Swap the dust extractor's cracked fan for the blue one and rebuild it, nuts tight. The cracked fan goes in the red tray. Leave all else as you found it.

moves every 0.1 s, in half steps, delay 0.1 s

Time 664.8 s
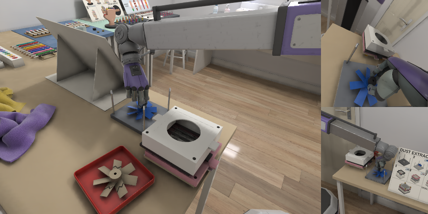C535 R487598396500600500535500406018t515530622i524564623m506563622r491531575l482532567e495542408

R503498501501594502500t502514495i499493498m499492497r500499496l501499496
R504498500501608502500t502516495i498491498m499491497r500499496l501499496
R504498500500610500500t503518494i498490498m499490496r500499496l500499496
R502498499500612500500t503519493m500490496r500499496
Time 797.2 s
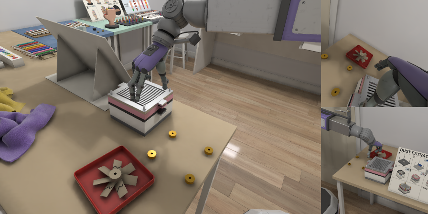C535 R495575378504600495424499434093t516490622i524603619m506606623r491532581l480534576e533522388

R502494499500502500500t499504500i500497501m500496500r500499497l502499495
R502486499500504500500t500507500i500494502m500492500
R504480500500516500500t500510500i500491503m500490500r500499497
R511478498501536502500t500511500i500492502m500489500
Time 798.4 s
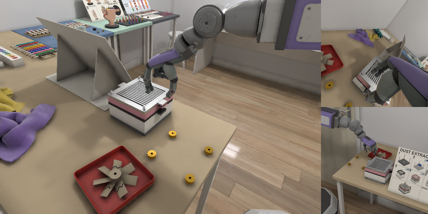C535 R502573375498600496419501559044t515517622i524577623m506576623r491532578l482532571e551519354

R516506495505600497500t501513497i499489499m500489497r500499497l501500498
R516506495505602497500t499498500i500498500m500500499r500500499l501500500
R517506494504602495500t499499500m500502500
R518506496502602496500t499497501r500500501
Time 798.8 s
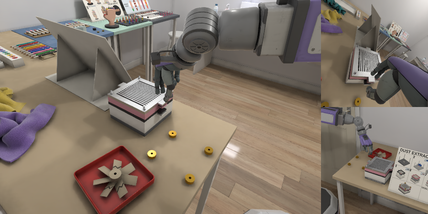C535 R505574374498600499470501595034t516522621i524571623m506570622r491531577l482532570e544520344

R522514494502594496500m500502501
R528528492501578495500
R531550490500556496500
R530576491499530498500
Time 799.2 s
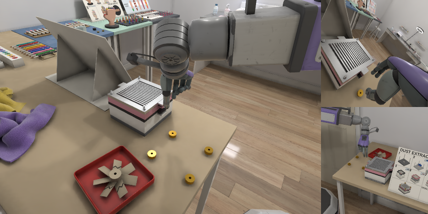C535 R510579372499600500532500595038t515521622i524574623m506574623r491531578l482532571e530524340

R525586494499512498500
R517578497
R508558498
R504534500
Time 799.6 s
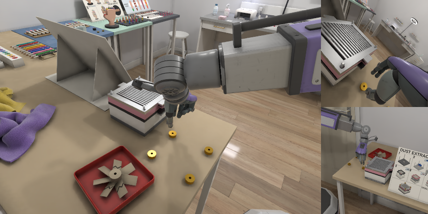C535 R514596371500600500541500591038t515521622i524574623m506574623r491531578l482532571e530537339

R503514501
hold
hold
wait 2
R501498502
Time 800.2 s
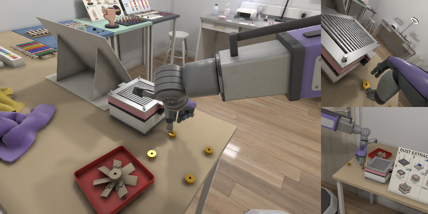C535 R514599371500600500541500591038t515521622i524574623m506574623r491531578l482532571e530541339

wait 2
R503510501
R500522500
R500536500
R501542502
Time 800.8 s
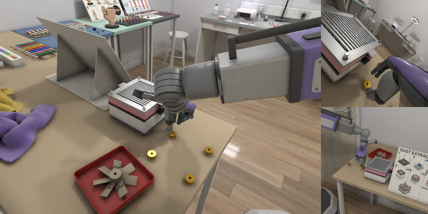C535 R514602371500600500541500591038t515521622i524574623m506574623r491531578l482532571e530543339

R503534501
R501518502
R503508501
hold
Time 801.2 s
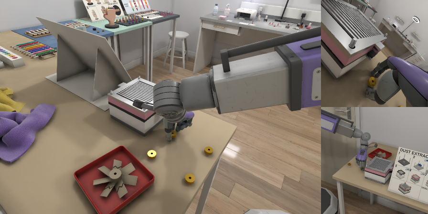C535 R514609371500600500541500591038t515521622i524574623m506574623r491531578l482532571e529550339

hold
hold
Rt500504500i500496500m500496500
Rt500505500i500495500m500495500
Ri500495500m500495500
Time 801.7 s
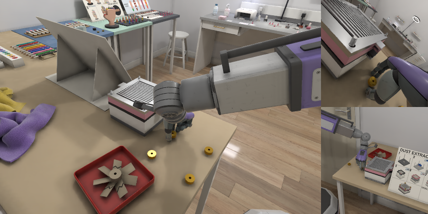C535 R514609371500600500541500591033t515523622i524571623m506571623r491531578l482532571e529550339

Rt500505500i500495500m500495500
Rt500504500i500495500m500495500
Rt500504500i500495500m500495500
Rt500505500i500495500m500495500
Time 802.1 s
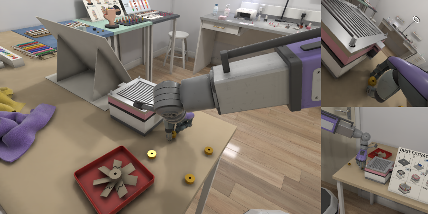C535 R514609371500600500541500591025t515526622i524566623m506566623r491531578l482532571e529550339

Rt500505500i500494499m500495500
Rt500502500i500494499m500495500
R501500502t500506498i499498500m500498499r500500499
Rt501514495i498495499m500495497r500499496l501500497
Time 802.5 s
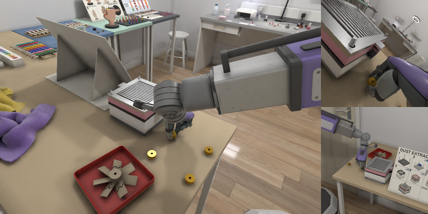C535 R514609371500600500541500591020t515527623i525562623m506562624r491531578l482532571e529550339

Rt502522492i498491498m499492496l502499496
R501498502t502522492i498490498m499490496r500499496
R501492502t502522492i498488497m499489496r500499496l502499496
R503488501r500499496l501499496
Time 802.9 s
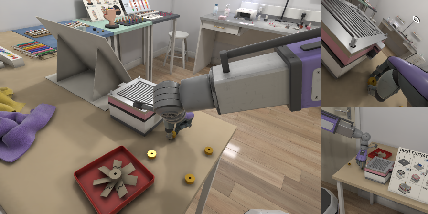C535 R514609371500600500541500591017t515529622i524562623m506561623r492530575l483531567e529550339

R502488499m500490496r500499496l501499496
R502490499i499490497m500491496r500499496l501500496
R501492502r500499496l501500496
Rr500499496
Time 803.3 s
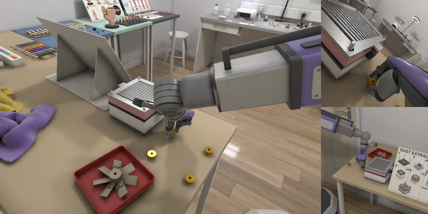C535 R514607371500600500540500591017t515529622i524561623m506561623r492529570l483530561e529548339

Rt503522492i498489497r500499496l500500498
Rr500500496l500501498
hold
hold
R501486502r500500497
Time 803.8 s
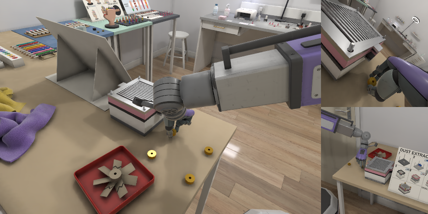C535 R514607371500600500541500591017t515529622i524562623m506561623r492528566l483531557e529548339

R500468500
R498446501
R496426500
R494414501
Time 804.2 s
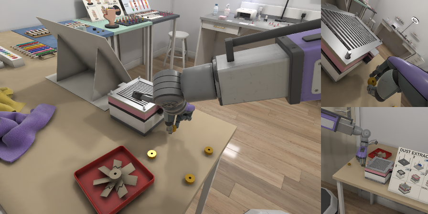C535 R513601371500600500540500591017t515529622i524562623m506561623r492528565l483531557e529543339

R491410501
R485418502500496500500
R476430503500488500500
R473450502500470500500
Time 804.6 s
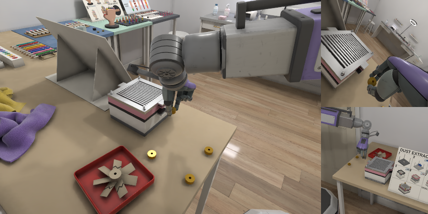C535 R510581371500600500539500592017t515529622i524562623m506561623r492528564l483531557e527525339

R473470502500452500500
R480484503500436500500
R487494501500424500500
R491496501501420502500
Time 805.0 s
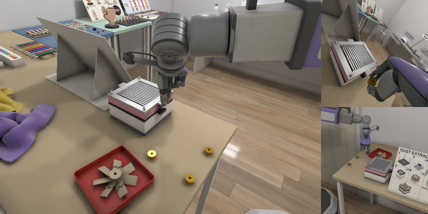C535 R505575371501600500509500600017t515529622i524562623m506561623r492528564l483531557e531521339

R491496501499418503500
R491496501499420503500
R492496502499420503500
R492496502499418503500
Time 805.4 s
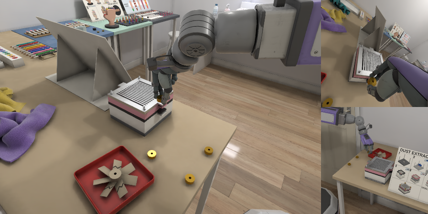C535 R503575371501600500452501588017t515529622i524562623m506561623r492528564l483531557e543521342

R489496502499418503500
R489496502499420503500
R489496502498420501500
R490496504498420501500
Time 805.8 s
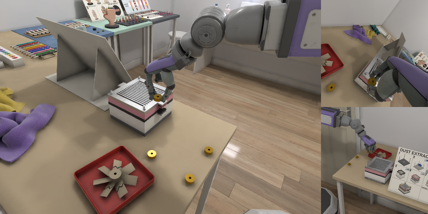C535 R500574371501600500411501546017t515529622i524562623m506561623r492528564l483531557e549520353

R490498504498420501500
R489498502498420501500
R488496500497418502500
R489494502497418502500
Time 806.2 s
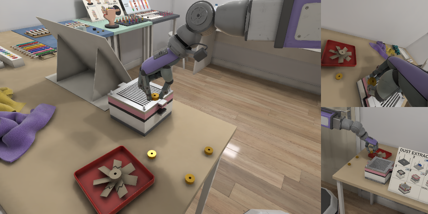C535 R498574371501600501401501489017t515529622i524562623m506561623r492528564l483531557e547520366

R489496502498420501500
R489496502497418499500
R489496502497420499500
R489496502497420499500
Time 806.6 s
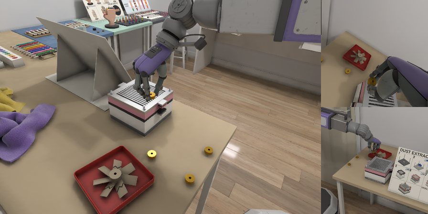C535 R495573372500600501429501429017t515529622i524562623m506561623r492528564l483531557e532520382

R489498502497420499500
R489496502499420498500
R489496502499422498500
R490500499499432498500
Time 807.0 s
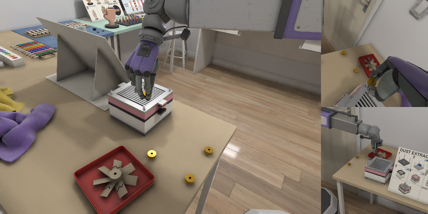C535 R493573372500600501473500404017t515529622i524562623m506561623r492528564l483531557e519520387

R493506500499448498500
R498508501499468498500
R500506500500484500500
R500502500500494500500
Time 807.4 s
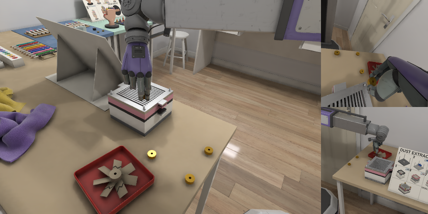C535 R491574372500600500512500401017t515529622i524562623m506561623r492528564l483531557e506521387

hold
R503498501
hold
hold
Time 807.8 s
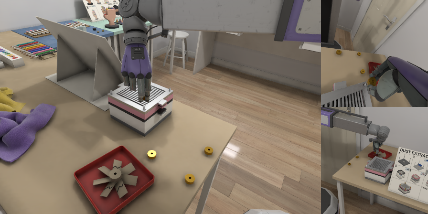C535 R491574372500600500514500401017t515529622i524562623m506561623r492528564l483531557e505521387

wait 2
R503504501
R503512501
R504520500
R503524498
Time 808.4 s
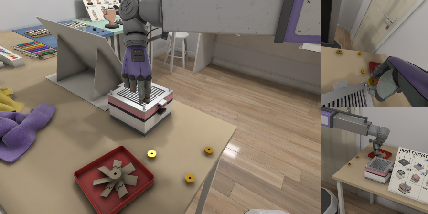C535 R491576372500600500514500401017t515529622i524562623m506561623r492528564l483531557e505523387

R503520498
R503510501
R503502501
hold
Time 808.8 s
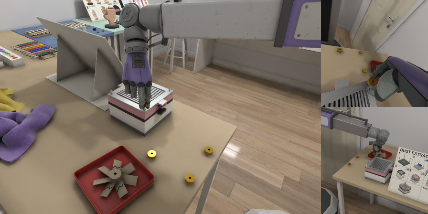C535 R491580372500600500514500401017t515529622i524562623m506561623r492528564l483531557e505526387

hold
R503500501
R503502501
R503508501
R502510499
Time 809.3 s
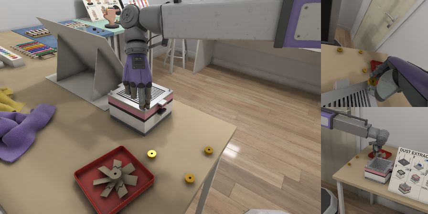C535 R491581372500600500514500401017t515529622i524562623m506561623r492528564l483531557e505527387

R502508499
R503506501
hold
hold
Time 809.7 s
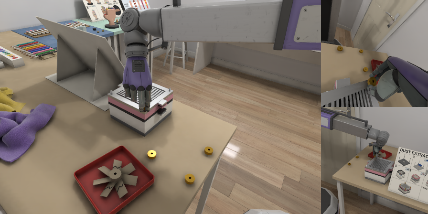C535 R491583372500600500514500401017t515529622i524561623m506561623r492528564l483531557e505529387

R502500499500544500500
R502500499500586500500
R502500499500606500500
R502500499501606502500
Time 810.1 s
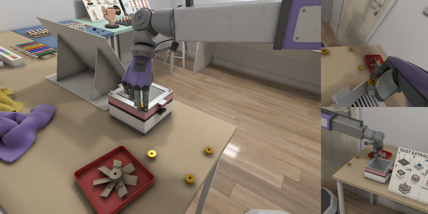C535 R491583371501600500475500403017t515529622i524561623m506561623r492528564l483531557e513529387

R502500499501608502500
R503500498501606502500
R503500498501606502500
R502500499501606502500
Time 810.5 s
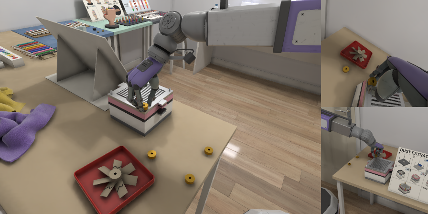C535 R491583372501600500414501449017t514529622i524561623m506561623r492528564l483531557e532528379

R502500499501604502500
R502500496501602502500t505521493i497488497m500489495l501500500
R501500497501600502500
R501500497503598501500
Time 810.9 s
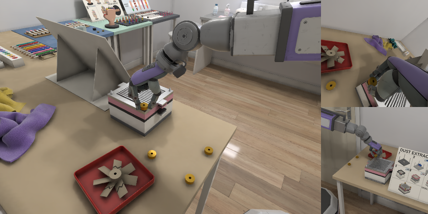C535 R490583372501600499402501521017t513530622i523562623m506562623r492528564l483531557e540527362

R501500497503600501500
R501500497503604501500
R501500497503604501500
R501500497502606499500t507521492
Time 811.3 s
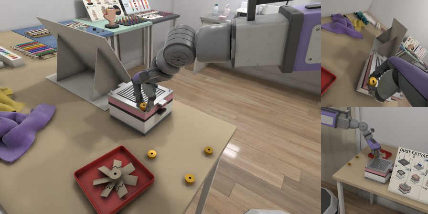C535 R490583372500600499450501586017t513529622i523561623m507562623r492528564l483531556e532528344

R501500497502608499500
R501500497502608499500
R499500498502606499500
R499500498501606497500
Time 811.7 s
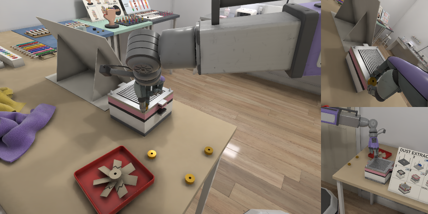C535 R491583372499600500515500599017t515529622i523562623m507562623r492528564l483531556e517528340

R499500498499608498500
R499500498499604498500
R499500498499576498500
R497500499499534498500
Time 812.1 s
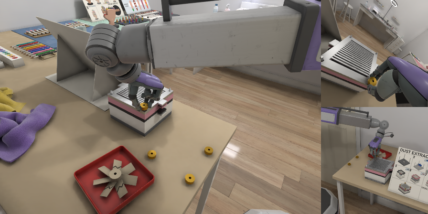C535 R491583372500600500578500562017t515530622i523562623m507562623r492528564l483531556e498529345

hold
hold
R500498500500496500500t503514496i499492498m499492497
R500494500500486500500t501503499i500498499m500498499r500500499
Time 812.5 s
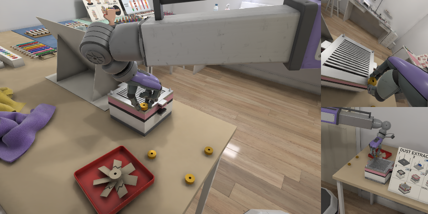C535 R491583372500600500583500556017t515530622i523562623m507562623r492528564l483531556e494529348

R500496500498452501500t500499500i500501500m500501500r500499500
R500496500498414501500r499500500
R502496499501394502500t500499500i499500500m500501500r500501500
R502496499501392502500t500499500i499500500r500501500
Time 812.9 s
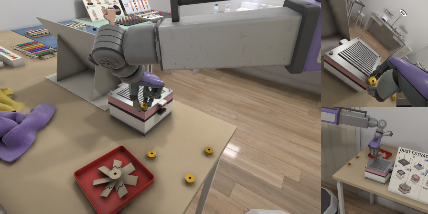C535 R491583372500600499552501586021t515528622i523564623m507564623r492528565l483531556e501528343

R502496499501392502500t500496500i500503500m500503500
R502498499501392502500t500495500i500508500m500507500r500500503l500500505
R502498499501392502500t500497500i501507499m500507499r500499506
R503498501499390503500i501504500m500504500r499501509l499501509
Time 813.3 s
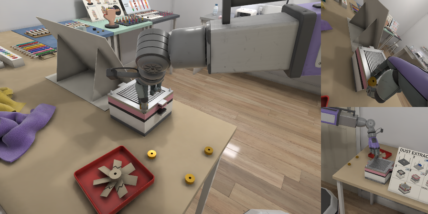C535 R491583372501600500477501597030t515524622i523569623m507569623r492529567l483531559e522528340

R503496501499392503500i501500500l499500505
R504496502499396503500l500500506
R504496502499400503500r500502504l500501506
R502496503499400503500r500501502
